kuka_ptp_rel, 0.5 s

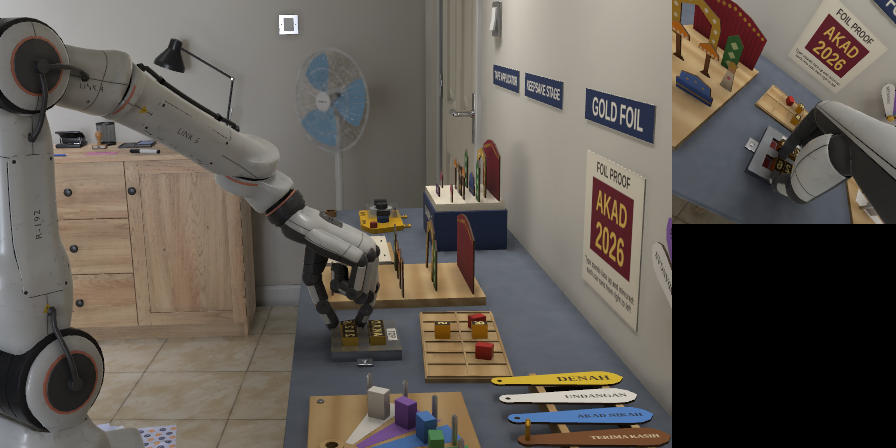R joints -34 -5 124 -60 53 71, 521 189 842, 4 0 -100, 93 -36 4, 12, tips 21 42 176, 22 88 178, 10 64 89, -15 60 80, -31 59 72. Torso joints 320. Base. Camera 86 -990 1298, 33 92 -23, 94 -34 -3

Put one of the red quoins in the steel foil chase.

PTP_REL {A1 11.37, A2 5.00, A3 -11.09, A4 14.46, A5 -10.22, A6 -25.81}
GRIP(26.3)
SET_thumb({thumb_x -0.1, thumb_y -7.4, thumb_z 0.1})
SET_index({index_x -0.3, index_y 12.0, index_z 0.0})
SET_middle({middle_x -1.0, middle_y -2.4, middle_z 14.9})
SET_ring({ring_x 0.5, ring_y -3.4, ring_z 13.0})
SET_little({little_x 0.2, little_y -3.1, little_z 8.0})
